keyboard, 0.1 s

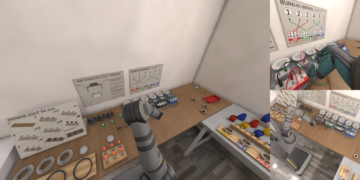R 99 598 594, -57 69 46, 54 -11 83, 11, tips 15 23 90, 14 56 92, 6 36 62. Base. Camera 756, 0 57 82, 100 0 0

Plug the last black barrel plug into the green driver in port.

> a20 f5 s9 k1 q4 l1 x1
